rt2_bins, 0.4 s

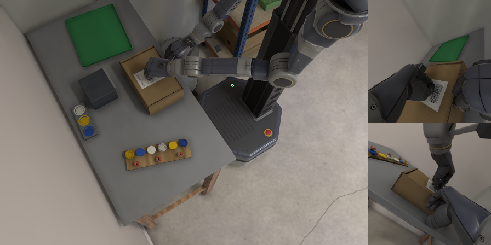R 322 -172 844, 44 1 -90, 90 3 44, 16, tips 15 31 124, 21 62 125, 4 61 125, -12 63 121, -28 65 110. L 419 -173 888, 14 -29 -95, -65 69 -31, 0, tips 15 -44 123, 22 -52 126, 4 -50 125, -12 -51 122, -27 -53 110. Base. Camera 657 458 2026, -18 -31 -93, -85 52 -1

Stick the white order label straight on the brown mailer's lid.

0 128 128 128 128 128 128 212 128 128 128 128 128 128 129 129 128 128 128 128 128 128 128 103 128 128 128 128 128 255 128 128 128 128 128 128 128 128 128 128 128 128 128 128 128 128 128 128
